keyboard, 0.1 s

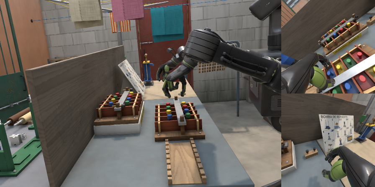R 111 279 1487, -39 88 -27, -60 -2 80, 30, tips 15 25 125, 24 69 126, 6 69 126, -10 40 66, -21 39 59. L 137 268 1020, 0 100 4, 100 1 -7, 44, tips 15 -17 125, 24 -77 126, 6 -76 125, -10 -41 64, -22 -40 58. Base. Camera 436, -2 24 97, 100 9 0

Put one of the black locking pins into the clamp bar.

R> a27 f5 w3 k2 e2 j2 L> a8 r1 s25 ring 0 0 1 little 1 1 2
